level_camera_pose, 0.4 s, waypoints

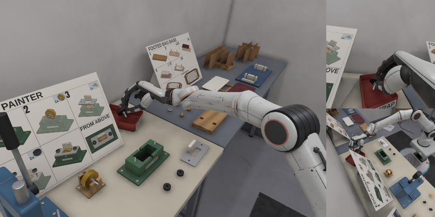R -112 561 870, -69 72 -1, -51 -48 72, 13, tips 21 49 176, 33 82 178, 8 83 177, -15 61 79, -31 60 72. Camera 643, 4 54 84, 100 -8 0
R472640468431572499449452572013t500500500i500500500m500500500r500500500l500500500

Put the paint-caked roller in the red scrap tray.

R472643467431572499449452572000t504521493i499489496m500492496l501499500
